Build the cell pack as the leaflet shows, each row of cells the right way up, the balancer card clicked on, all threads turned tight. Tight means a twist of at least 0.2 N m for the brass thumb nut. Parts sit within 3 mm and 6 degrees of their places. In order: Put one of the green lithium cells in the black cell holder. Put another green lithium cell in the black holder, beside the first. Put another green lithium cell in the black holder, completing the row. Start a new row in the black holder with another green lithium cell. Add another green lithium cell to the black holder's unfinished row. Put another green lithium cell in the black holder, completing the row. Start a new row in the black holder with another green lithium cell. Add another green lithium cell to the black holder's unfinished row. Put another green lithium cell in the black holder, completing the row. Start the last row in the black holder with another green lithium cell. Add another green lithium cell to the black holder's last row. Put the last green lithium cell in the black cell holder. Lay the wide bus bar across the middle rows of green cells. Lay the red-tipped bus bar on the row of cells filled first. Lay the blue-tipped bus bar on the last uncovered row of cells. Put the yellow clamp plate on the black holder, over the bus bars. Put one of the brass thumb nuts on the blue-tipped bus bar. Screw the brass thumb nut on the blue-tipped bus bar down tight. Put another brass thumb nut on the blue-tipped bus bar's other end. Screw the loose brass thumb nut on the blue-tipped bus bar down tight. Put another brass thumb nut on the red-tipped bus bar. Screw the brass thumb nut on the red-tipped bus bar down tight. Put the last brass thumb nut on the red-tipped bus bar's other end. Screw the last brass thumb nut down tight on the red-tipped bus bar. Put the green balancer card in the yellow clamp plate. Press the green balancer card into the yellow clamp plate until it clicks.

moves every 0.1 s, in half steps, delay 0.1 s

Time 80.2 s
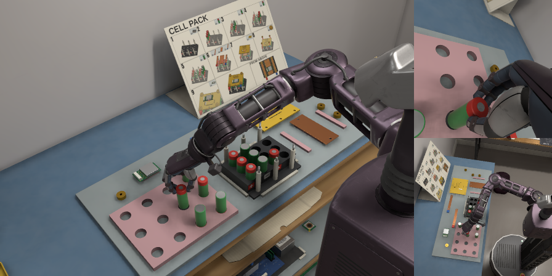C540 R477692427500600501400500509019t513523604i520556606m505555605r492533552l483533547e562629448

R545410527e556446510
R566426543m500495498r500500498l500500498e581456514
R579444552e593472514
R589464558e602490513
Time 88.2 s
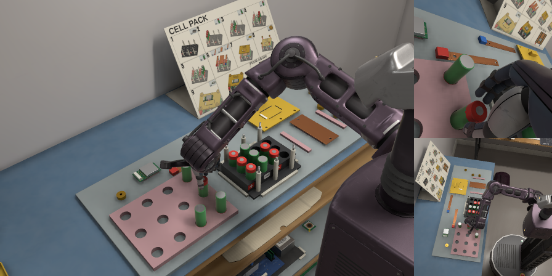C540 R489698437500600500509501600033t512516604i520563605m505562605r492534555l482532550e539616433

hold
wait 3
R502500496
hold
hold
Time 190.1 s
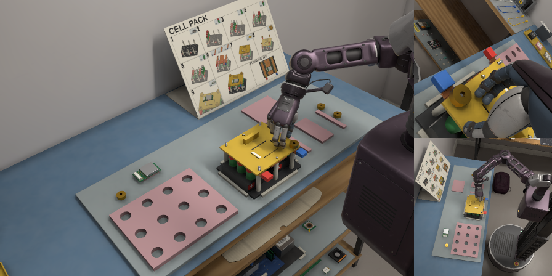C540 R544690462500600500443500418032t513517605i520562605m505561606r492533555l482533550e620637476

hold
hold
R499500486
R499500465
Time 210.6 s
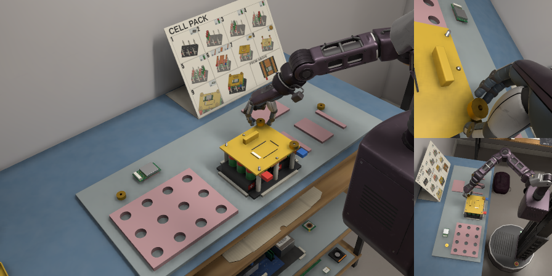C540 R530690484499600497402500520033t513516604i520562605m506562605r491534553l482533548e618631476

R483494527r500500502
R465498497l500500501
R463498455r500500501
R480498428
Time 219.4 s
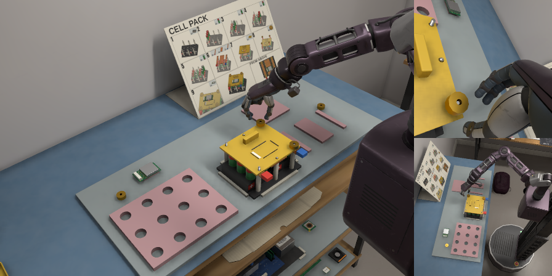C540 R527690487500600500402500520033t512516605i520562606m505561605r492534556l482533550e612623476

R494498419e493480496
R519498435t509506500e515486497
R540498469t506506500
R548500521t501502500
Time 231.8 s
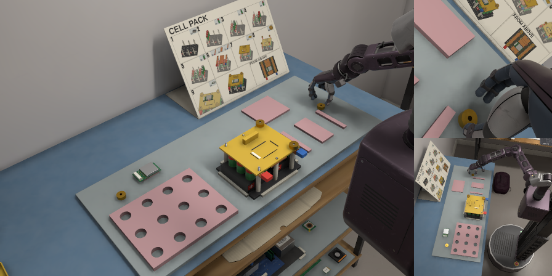C540 R583705526500600500432500573035t512515604i520563605m505564605r492534556l482532550e645634469

hold
R499498497
R499502497500498500500
R503512495
R505522496498498499500
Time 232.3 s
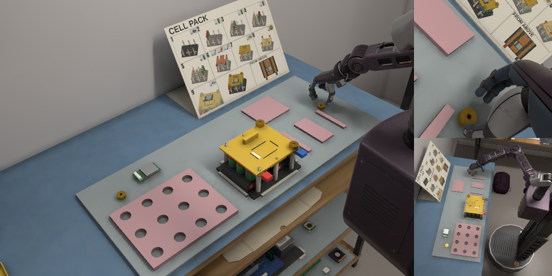C540 R583705527500600501431499573035t512515604i520563605m505564605r492534556l482532550e645634469

R505528496
R502526496
hold
hold
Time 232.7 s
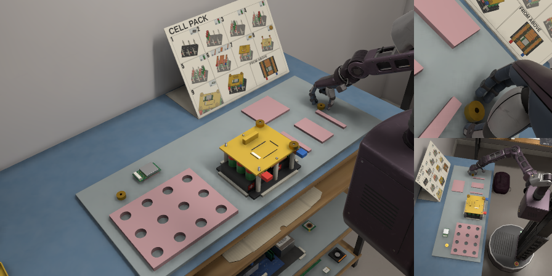C540 R584711526500600500431500572035t512515604i520563605m505564605r492534556l482532550e644637469

hold
Rt500508500i500492500m500492500
Rt500512500i500488500m500488500
R499500497t500511500i500488500m500488500
Rt500504500i500499500m500497500
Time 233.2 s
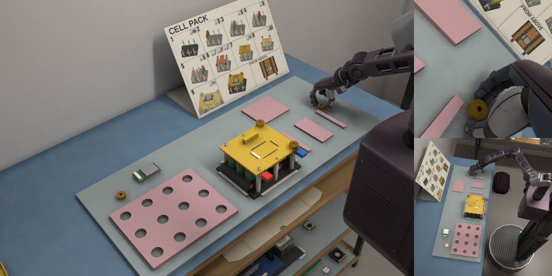C540 R584711526500600500431500572020t512522605i520555605m505555605r492534556l482532550e644637469

Rt501504499i499499499m500500499r500500499l500500499
Rt501509497i499498498m500498498r500500497l500500498
R499496497t501510496i499495498m500496497l501500498
R496482495t501509497l501500498
R488464489500502500500t501510497i499493499m500493498r500500498l501500498
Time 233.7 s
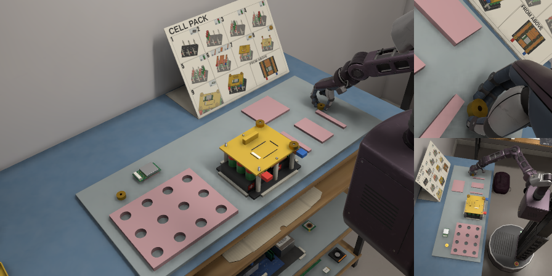C540 R584711526500600500431500572018t513524604i520555605m505555605r492534553l483532548e644636469

R474450472500506500500m500494499r500500498l500500498
R459442457500510500500r500500498l500500498
R447436446500514500500
R441432441500518500500r499500498l500500498e492472502
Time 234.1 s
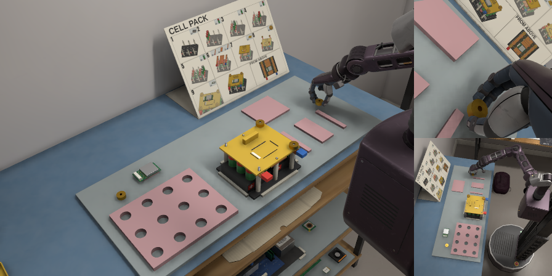C540 R578701521500600500434500575018t513524604i520554605m505555605r492534551l483533546e646632469

R437430436500520500500e486466504
R436432438500520500500
R442442443500516500500r500501498l500501499
R450452450500512500500
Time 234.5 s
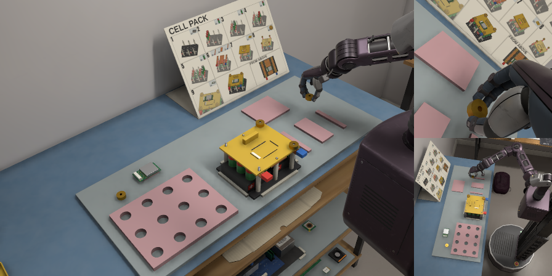C540 R567688509500600500444500583018t513524604i520554605m505555605r491534549l482533544e642626470

R462468461500508500500
R472482471
R486492483
hold
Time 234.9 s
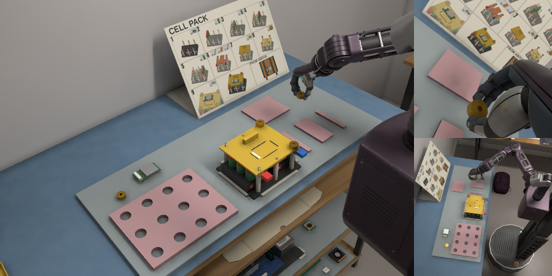C540 R560683503500600500448500586018t513524604i520554605m505555605r492535548l482534544e638624471

hold
hold
B499502502
B497510513
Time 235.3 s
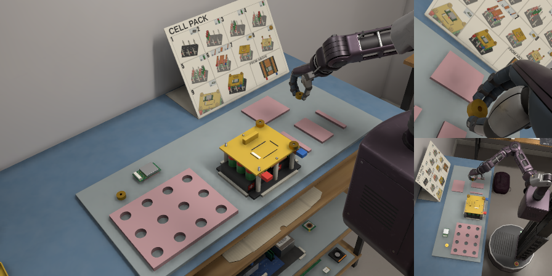C540 R560683502500600500448500586018t513524604i520554605m505555605r492535548l482534544e638624471

B493523530
R492498493 B488536548
B484546560
Rt500510498i500494498r500501499l500501499 B482550565
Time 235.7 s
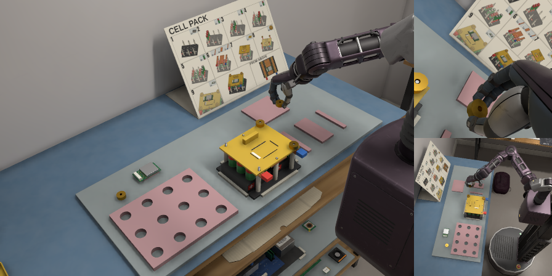C540 R534683487500600500438500579018t513524604i520554605m505555605r492535548l482534544e615624466

B483547561
R506498501500502500500 B486539552
B491527537
B496514519
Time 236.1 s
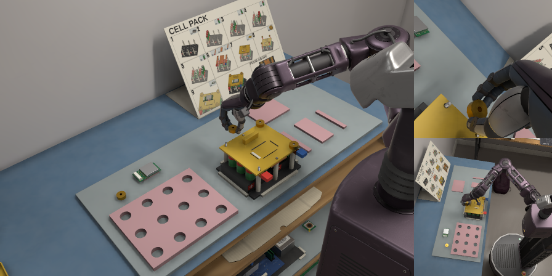C540 R506682463501600500428500569018t512523604i520553605m505554605r492536547l482535543e589624455

hold
R504502505
hold
hold
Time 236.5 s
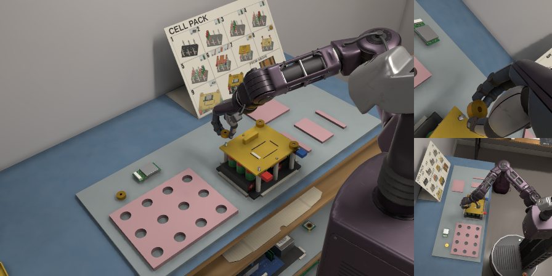C540 R505683464500600500427500569018t512523604i520553605m505554605r492536547l482535543e588624454

hold
hold
hold
Rt502511497i499496499r500501500l500501500
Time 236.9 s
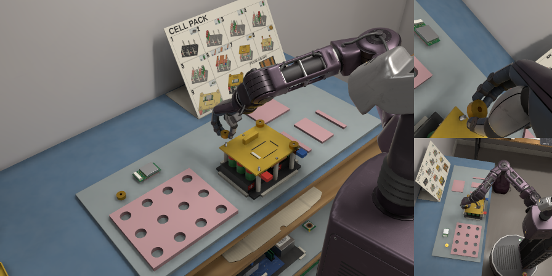C540 R505683463500600500427500569018t512523604i520553605m505554605r492536547l482535543e588624454

hold
hold
R500508496
R502516496
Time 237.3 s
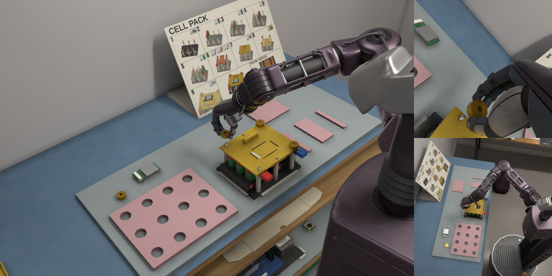C540 R505683463500600500427500569018t512524604i520554605m505554605r492536547l482535543e588624454

R502514496
R501506498
hold
hold
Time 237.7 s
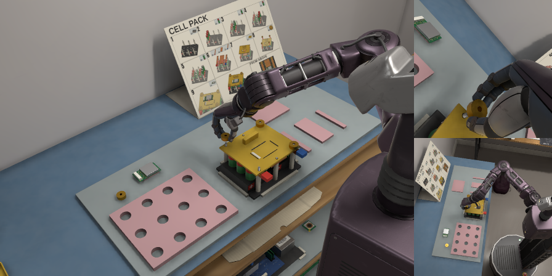C540 R505685463500600500427500569018t512524604i520554605m505554605r492536547l482535543e588625455

hold
R500502496
R500506496497500501500
R500510496
R499510497
R499510497
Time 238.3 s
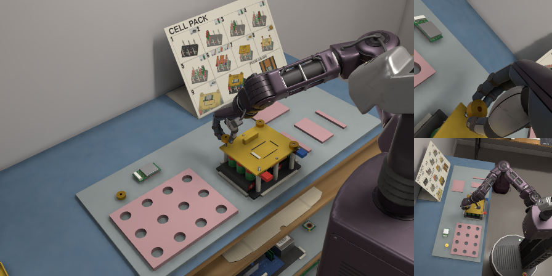C540 R505687462500600499427501569018t512524604i520554605m505554605r492536547l482535543e588626455

R499512497
R501512498
R501512498
R499508497
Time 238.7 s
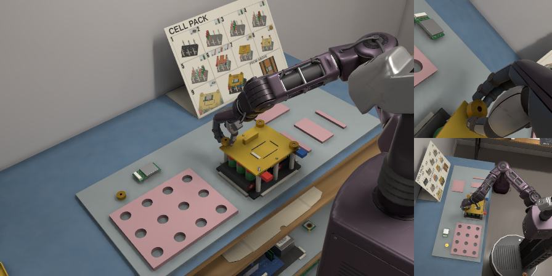C540 R505689462500600499427501568018t512524604i520554605m505554605r492536547l482535543e588627455

hold
R499498497
hold
hold
hold
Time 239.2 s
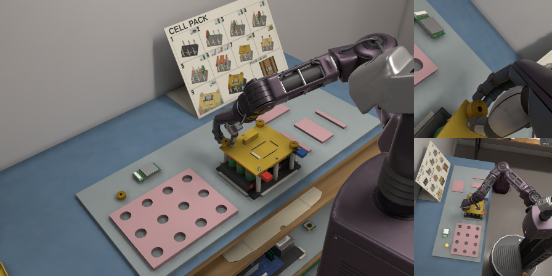C540 R505690463500600499427501569019t512523604i520554605m505555605r492536547l482535543e587628455

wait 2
Rt501509498i499496499m500495498
Rt501503499i500498499m500498499
Rt500499500i500501500m500501500
Rt500497500i500503500m500503500
Rt500496500i500505500m500505500
Rt500494500i500507500m500507500r500500502l500500502
Rt500496500m500505500r500498505l500498504
Rr500499503l501498505
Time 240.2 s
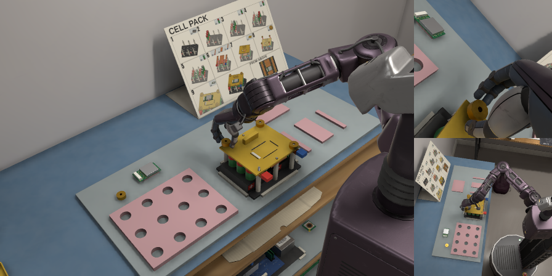C540 R505690462500600499427501569029t512518604i520560605m505561605r492536548l481535544e587628455

R503500499r500498505l500499503
R516498513r500499504
R526496528503498499500l500500501
R509496530r500500502l501499503
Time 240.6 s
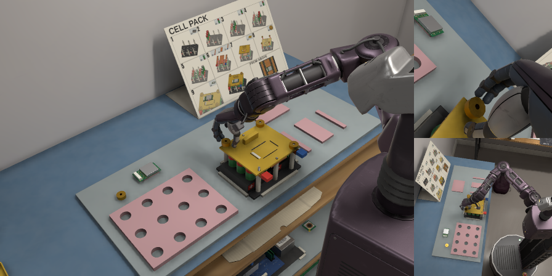C540 R507690465500600499427501568033t512517604i520562605m505562605r492534554l481534548e590628455

R478498520
R450500487
R443500453
R462498432t503501500
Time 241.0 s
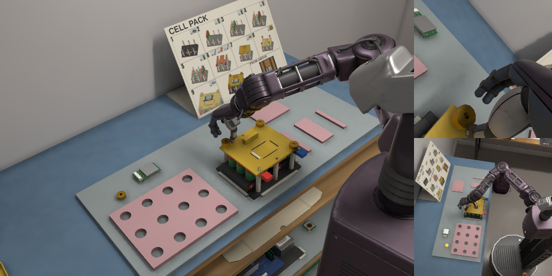C540 R502690465501600500427501568039t503511604i520562605m505562605r492534555l482533550e584628455

R487496432t511507501e482494499
R524500461e519496499
R552500496t501502500e556498498
R566500534t499500500
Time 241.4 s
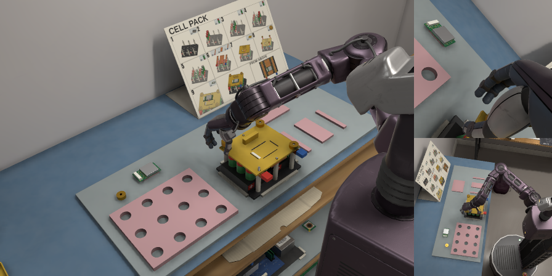C540 R504690457500600500427500568032t514517605i520562605m505562605r492534555l482533550e586627455

R558498557
R532500563m498492499
R500500555500502500500i498493500
R461498522i499497500m500499500
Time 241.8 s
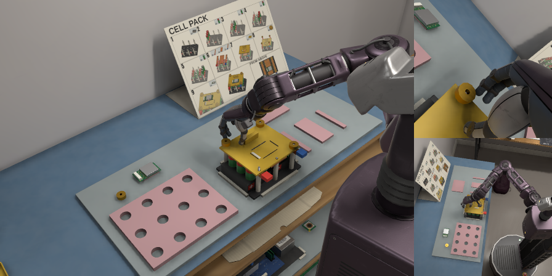C540 R510689468500600499427500568033t514517605i520562605m505562605r492534555l482533550e593629454

R439500487
R436500454e435490503
R450498437
R480496432t510505501
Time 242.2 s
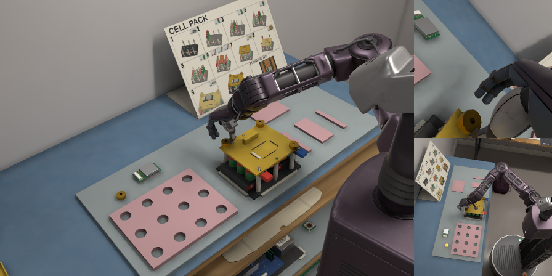C540 R501690463500600500427500568039t505509604i520561605m505562605r492534555l482533550e582627455

R512498445t510509500
R547500485t503503500
R564500521t500501500
R559500550t499499500
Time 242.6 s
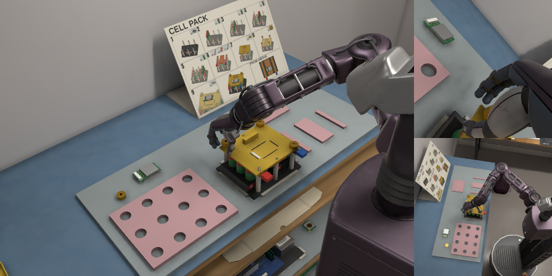C540 R505689458499600500426499568034t514518605i520561605m507567606r492534555l482533550e588628455

R545502563t499499500
R512502557m499493499e510498499
R475498537m500498500e471490503
R444498499
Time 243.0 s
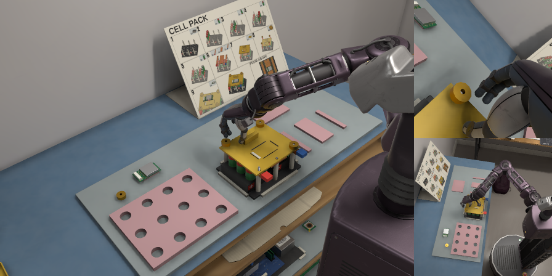C540 R510690468500600500427500568033t514516605i520562605m505562605r492534555l482533550e594629454

R432498465m500501500
R447498442
R467498432
R499498443t511509500
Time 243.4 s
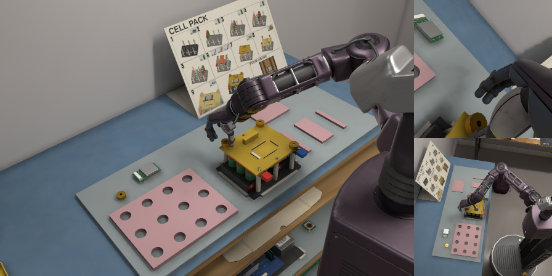C540 R500690460500600500427500568036t510513605i520561605m505562605r492534555l482533550e581627455

R535500469t503504500
R561498508e561498497
R567498541t499500500
R547500560
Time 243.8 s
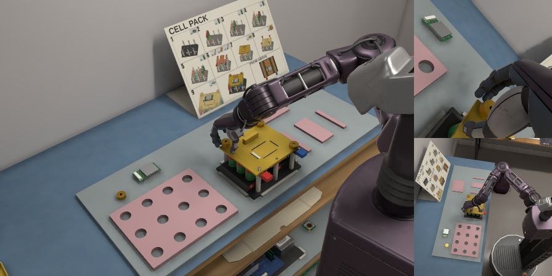C540 R507689460499600500426499568037t513517605i521564606m507569607r492534555l482533550e590627455

R525502564m499492498
R489500542
R453498511m500499500
R435500474t498500500
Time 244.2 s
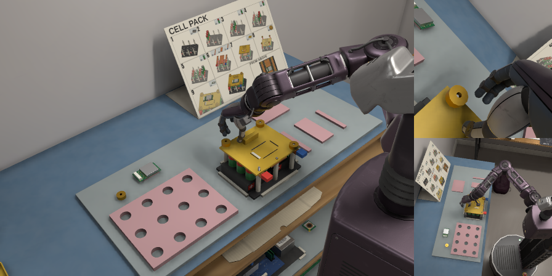C540 R507690469500600500427500568032t513517604i520562605m505561605r492534555l482533550e590628455

R436500447
R462498432e454494500
R487496432t511507501e482492499
R526498462
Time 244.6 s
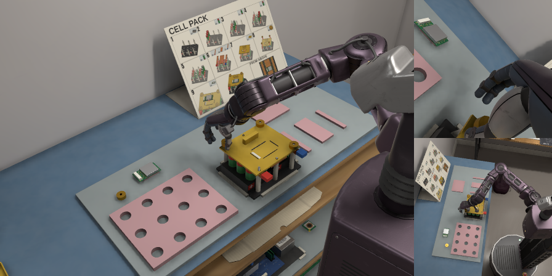C540 R499689458500600500427500568034t512515605i520561605m505562605r492534555l482533550e581627455

R554502497t501502500
R565500535
R558500557
R532500563
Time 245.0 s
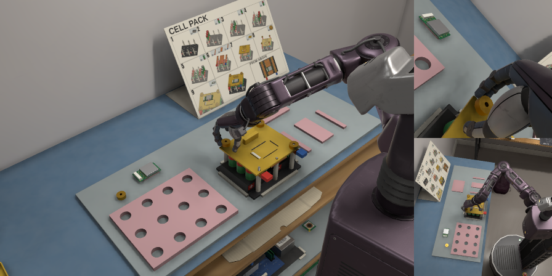C540 R508690462499600500426500568036t513517605i522567606m506565606r492534555l482533550e592628455

R502500556m499496499
R461498522e457488504
R439500487e436486504
R436498454m500501500e433488502
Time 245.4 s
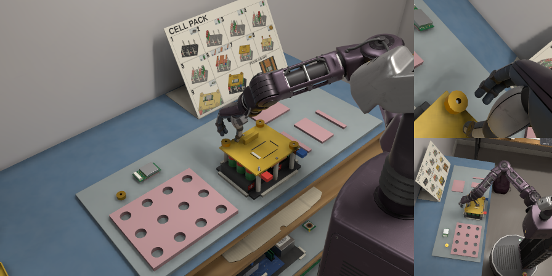C540 R505690468500600500427500568032t512517605i520561605m505561605r492534555l482533550e587627455

R451498435e447498501
R478498431t510504500
R511498447t510509500
R547500485t502502500
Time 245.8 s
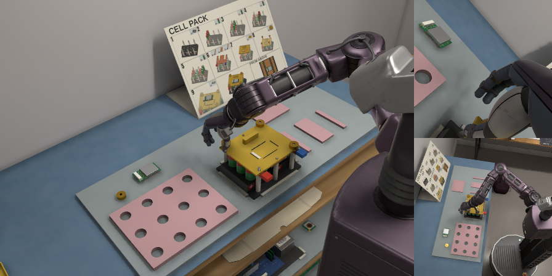C540 R499690458500600500427500568033t512516604i520561605m505562605r492534555l482533550e580626455

R565500522
R561500551
R545500563m499494499
R512500557m499493499
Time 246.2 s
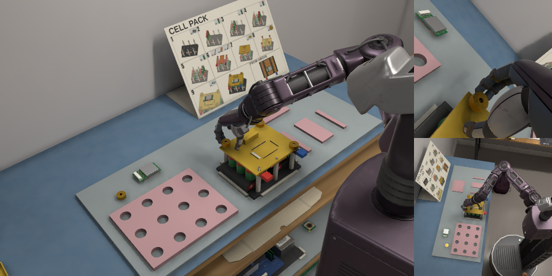C540 R510690464500600500427500568035t513517605i521565606m505563605r492534555l482533550e593628454

R474498536m500498500e471492503
R444500499e443490505
R432498465t499500500m500501500e436492504
R448500440e444496502
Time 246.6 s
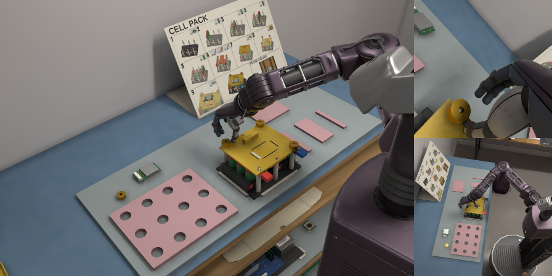C540 R503690467500600500427500568035t507514604i520561605m505561605r492534555l482533550e585627455

R466498429t506503500e457496499
R499498443t511509500
R535500469t503504500
R562498511
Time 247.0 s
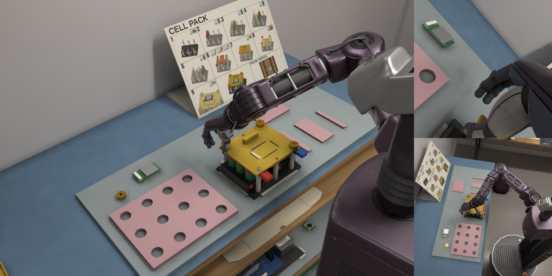C540 R501690457500600500427500568032t513517604i520561605m505562605r492534555l482533550e583627455

R567498541t499500500
R543500555
R520502552m499492499
R502500533i498493499
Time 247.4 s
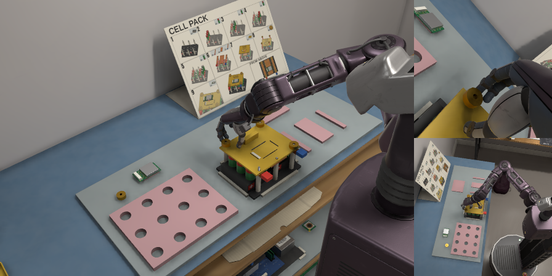C540 R510690465500600500427500568033t513517604i520563606m505562605r492534555l482533550e593628454

Ri500498500m500499500
hold
R497498496i500501500
hold
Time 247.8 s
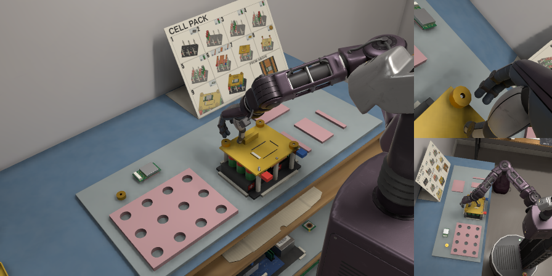C540 R510690467500600500427500568031t513517604i520561605m505561605r492534555l482533550e593628454

R491498500
R471498503e467492502
R452498492e446486503
R439498465e437490502
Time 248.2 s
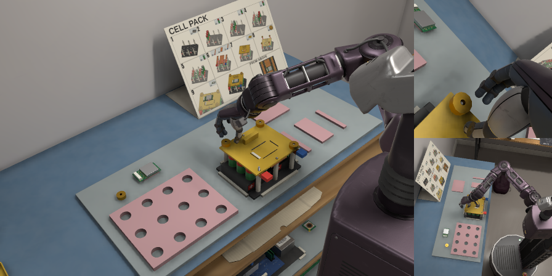C540 R505690467500600500427500568032t512517604i520562605m505561605r492534555l482533550e587627455

R453500440
R476498428500500500500t508504501
R510498448t509508500
R545500484t502502500
